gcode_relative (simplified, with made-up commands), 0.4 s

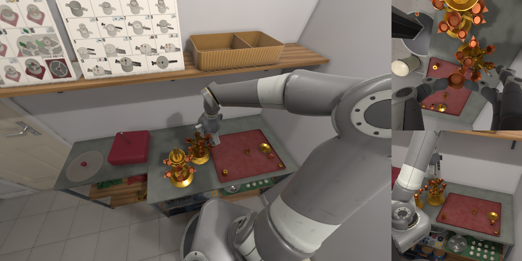R 442 243 327, 2 0 -100, 71 71 2, 31, tips 0 -29 158, 30 96 176, 0 25 160, -30 95 176. Base. Head 18 50. Camera 13 179 908, 61 19 -77, 30 -95 0

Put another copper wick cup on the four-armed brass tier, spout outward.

G91 G1 X26.8 Y81.1 Z-32.2 A0.2 B0.6 C-10.3 S16.7
